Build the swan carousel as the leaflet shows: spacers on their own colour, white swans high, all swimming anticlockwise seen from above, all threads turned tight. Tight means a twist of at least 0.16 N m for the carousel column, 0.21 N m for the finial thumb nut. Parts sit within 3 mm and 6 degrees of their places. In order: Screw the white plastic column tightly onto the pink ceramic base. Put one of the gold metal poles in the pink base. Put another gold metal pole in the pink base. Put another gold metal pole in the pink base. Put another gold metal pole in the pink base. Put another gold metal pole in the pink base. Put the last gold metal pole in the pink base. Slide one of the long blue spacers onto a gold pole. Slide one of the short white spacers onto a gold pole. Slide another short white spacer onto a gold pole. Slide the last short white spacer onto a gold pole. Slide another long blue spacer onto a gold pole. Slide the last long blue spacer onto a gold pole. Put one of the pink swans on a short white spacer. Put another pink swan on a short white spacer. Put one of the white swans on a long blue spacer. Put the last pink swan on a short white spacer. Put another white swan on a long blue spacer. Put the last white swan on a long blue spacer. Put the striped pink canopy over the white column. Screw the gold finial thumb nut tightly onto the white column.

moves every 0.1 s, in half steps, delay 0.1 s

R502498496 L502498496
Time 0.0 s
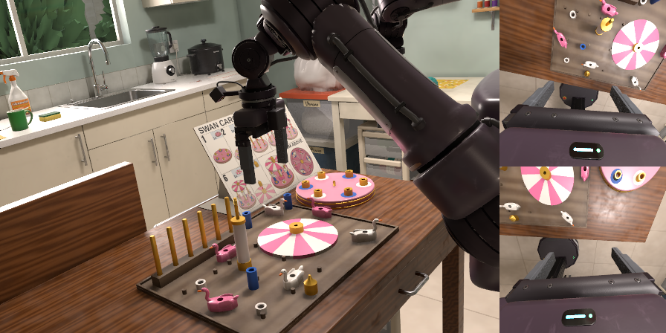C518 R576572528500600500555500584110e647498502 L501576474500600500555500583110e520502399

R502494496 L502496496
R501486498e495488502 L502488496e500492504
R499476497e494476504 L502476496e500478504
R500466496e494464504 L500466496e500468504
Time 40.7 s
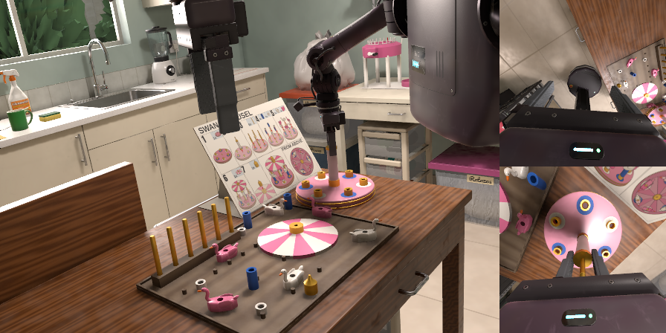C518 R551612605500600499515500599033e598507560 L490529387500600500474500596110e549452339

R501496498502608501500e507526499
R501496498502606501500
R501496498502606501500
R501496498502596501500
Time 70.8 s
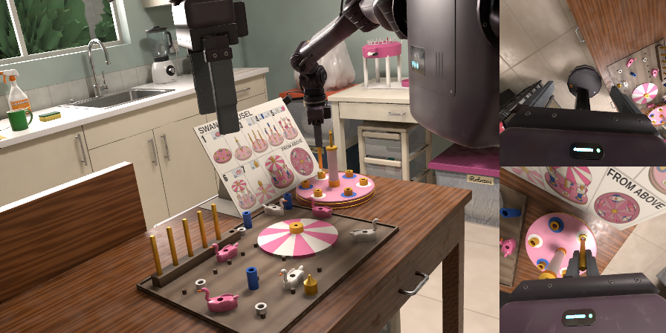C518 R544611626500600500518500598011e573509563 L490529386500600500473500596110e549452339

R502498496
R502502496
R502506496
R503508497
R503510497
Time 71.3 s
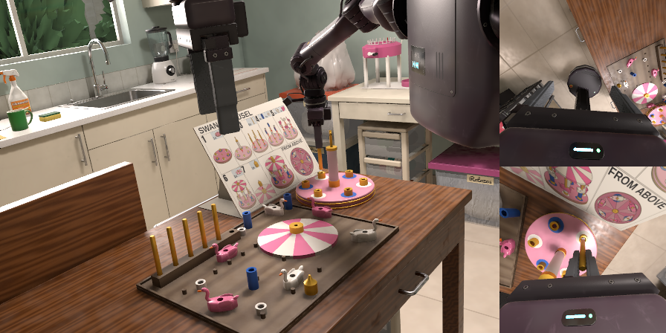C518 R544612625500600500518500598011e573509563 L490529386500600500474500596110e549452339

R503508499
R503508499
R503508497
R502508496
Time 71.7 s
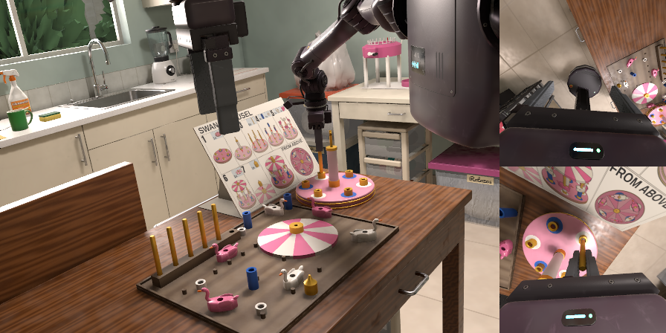C518 R544615626500600500518500598011e572510563 L490529386500600500474500596110e549452339

R501508498
R502510496
R502510496
R502508496
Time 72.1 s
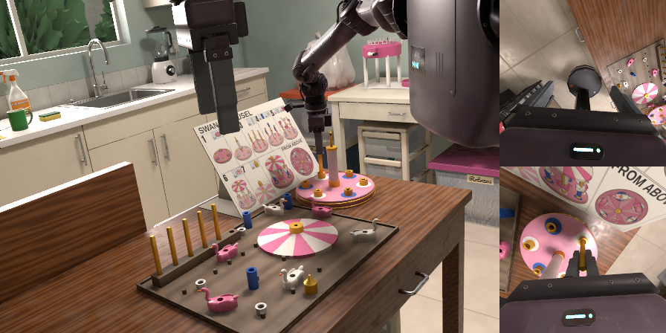C518 R544617626500600500518500598011e571511563 L490529386500600500474500596110e549452339

R504506495
hold
hold
R502498496500500500521
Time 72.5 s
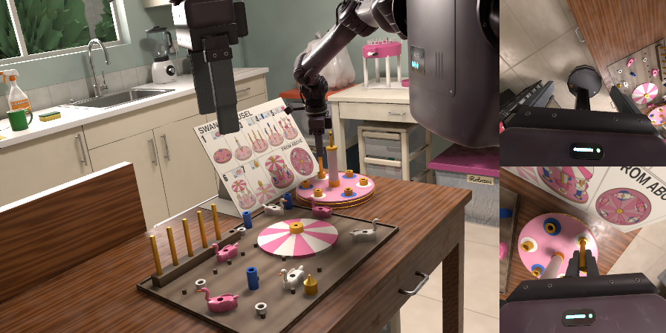C518 R544619626500600501518499598011e571511562 L490529386500600500473500596110e549452339

hold
hold
R503496497498500499500
hold
hold
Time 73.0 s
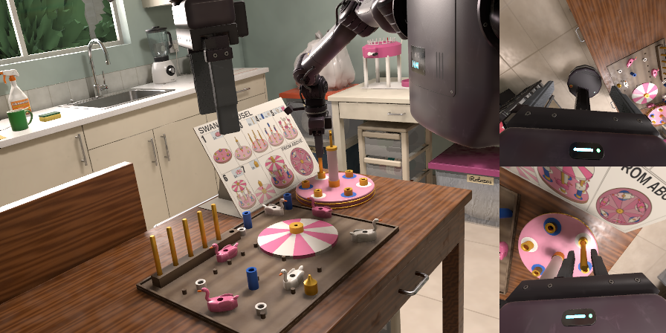C518 R544619626500600500518500598032e570512562 L490529386500600500473500596110e549452339

hold
R502498496
hold
hold
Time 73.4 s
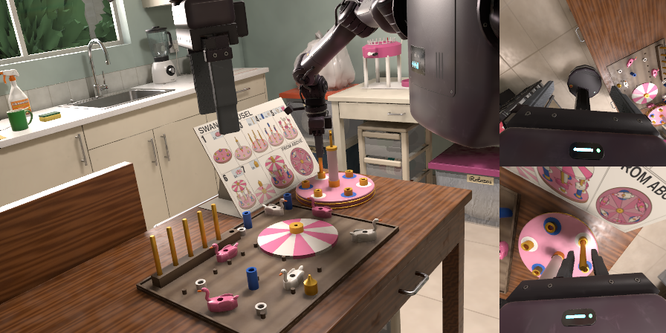C518 R544619626500600500518500598032e570512562 L490529386500600500473500596110e549452339

hold
R503494499
R503478497
R502460496
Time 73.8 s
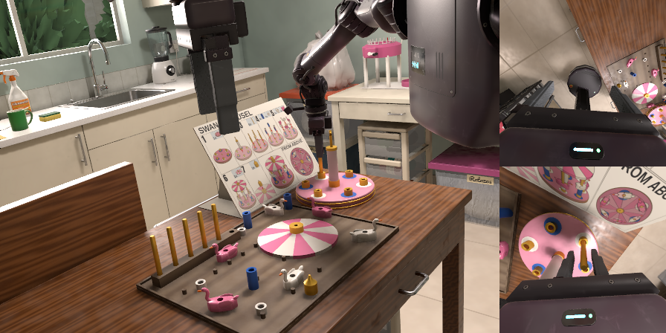C518 R544619626500600500518500598032e570512562 L490529386500600500473500596110e549452339

R502442496
R499432493
R489436480
R474444463
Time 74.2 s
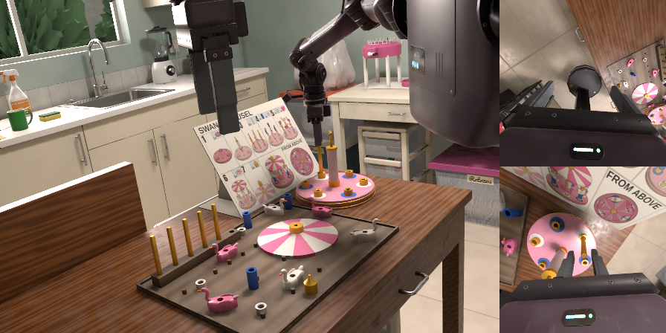C518 R543607625500600500518500598032e575508563 L490529386500600500473500596110e549452339

R455454442
R442462426500498500500
R435472418
R434482416
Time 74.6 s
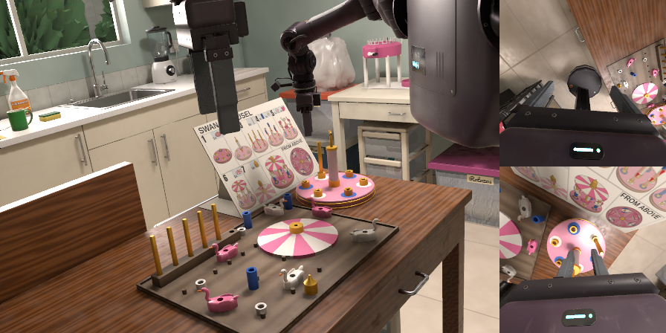C518 R533597614500600501518499598032e582503563 L490529386500600500473500596110e549452339

R434488416498498499500
R435494418
R433498417499498502500
R434502416
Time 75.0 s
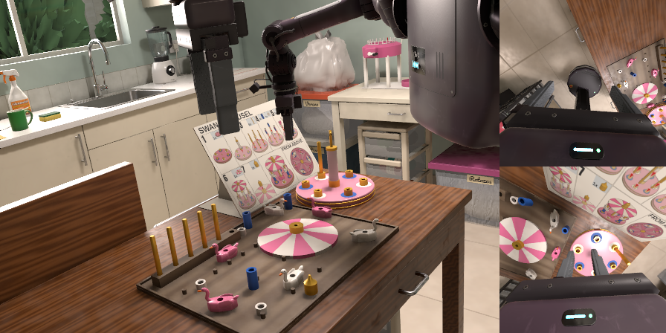C518 R518594595501600500517499599032e580504563 L490529386500600500473500596110e549452339

R434504416500498500500
R434508416
R433512417500498500500
R435514418
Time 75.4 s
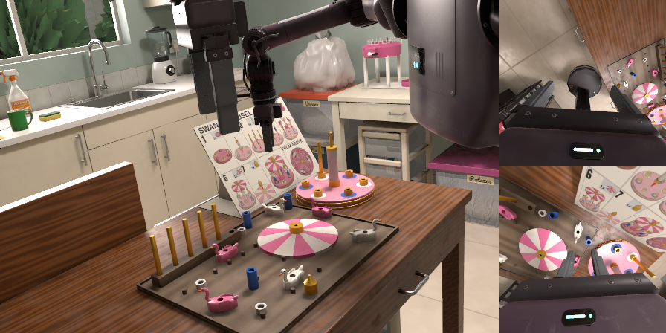C518 R502595577500600501515499599032e572508563 L490529386500600500473500596110e549452339

R433514417499498502500
R434514416
R435516416500498500500e425522477
R435516416e421518471
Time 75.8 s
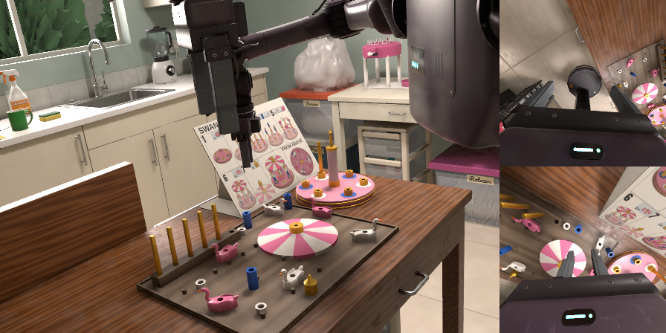C518 R487599559500600500514500599032e558513560 L490529386500600500474500596110e549452339

R435516418499498502500
R438518422
R446518432500498500500e430512460
R460518446e444506463
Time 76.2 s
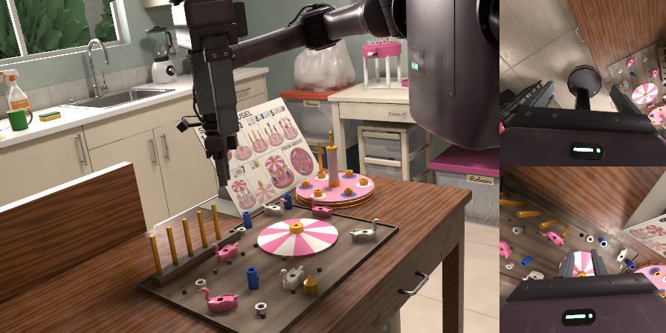C518 R471604541500600500513500599032e542517553 L489529386500600500473500596110e549453339

R477516467
R492516484
R498514495
R501512498
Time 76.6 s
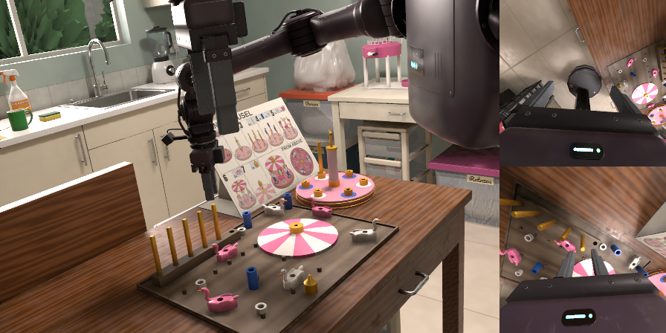C518 R465608533500600500512500599032e534519548 L489529386500600500473500596110e549452339

R503508499
hold
hold
R503496497
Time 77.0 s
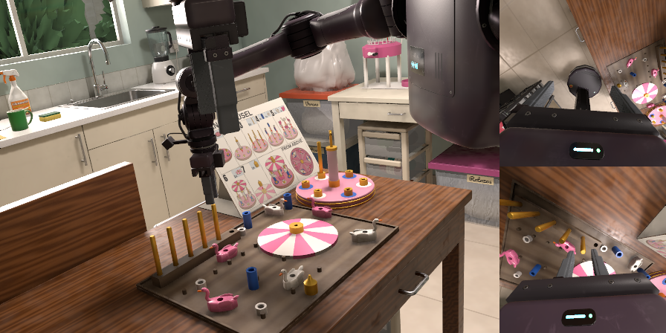C518 R465610533500600500512500599032e533519548 L490529386500600500474500596110e549452339

R503498497
R503504499
R503514499
R503532499
